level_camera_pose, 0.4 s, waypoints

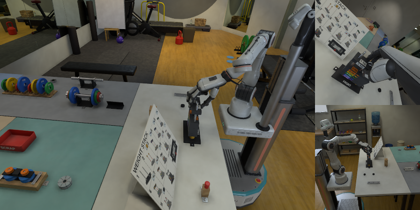R 264 603 904, -13 99 6, -99 -13 4, 43, tips 30 65 173, 34 131 180, 5 129 179, -14 53 83, -30 54 77. Base. Camera 807, 1 56 83, 100 -3 0
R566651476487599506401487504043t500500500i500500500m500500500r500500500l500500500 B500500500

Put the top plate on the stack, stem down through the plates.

R566663476487599507401487504029t502531483i500483501m500486499l501500501 B500501500
